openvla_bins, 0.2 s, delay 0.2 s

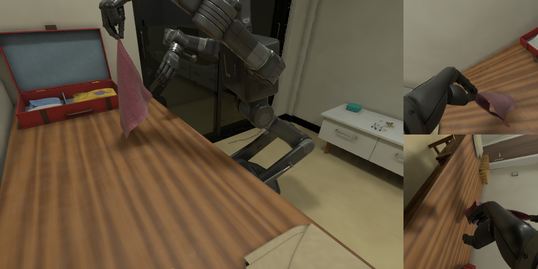R -179 -242 1006, -61 75 23, 29 49 -82, 36, tips 15 21 124, 21 73 125, 4 72 125, -12 73 122, -27 75 109. L -277 -329 720, 0 86 50, 73 -34 59, 0, tips 11 -37 126, 24 -48 125, 7 -54 127, -10 -43 56, -22 -42 51. Base. Camera 471, 0 -86 -51

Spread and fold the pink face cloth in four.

128 128 128 128 128 128 97 128 128 128 128 128 128 128 128 128 128 128 128 128 128 128 128 128 128 128 128 128 0 128 128 128 128 128 128 128 128 128 128 128 128 128 128 128 128 128 128
